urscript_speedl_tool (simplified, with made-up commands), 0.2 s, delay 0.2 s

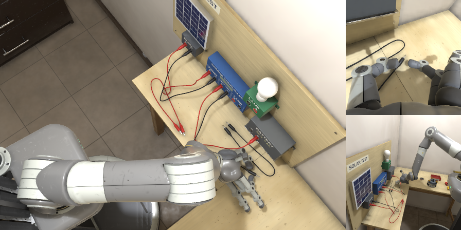R 280 1353 211, 78 63 -9, 2 -16 -99, 21, tips 0 -24 158, 30 122 159, 0 21 160, -30 125 157. Base. Camera 1388, 0 95 30, 100 0 0

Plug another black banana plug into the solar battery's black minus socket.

speedl(in_tool([0.000, 0.000, 0.000, 0.00, 0.00, 0.00]), a=5)
rq_move(219)
set_thumb([0.000, 0.000, 0.000])
set_index([0.000, 0.000, 0.000])
set_middle([0.000, 0.000, 0.000])
set_ring([0.000, 0.000, 0.000])
set_base([0.000, 0.000, 0.00])
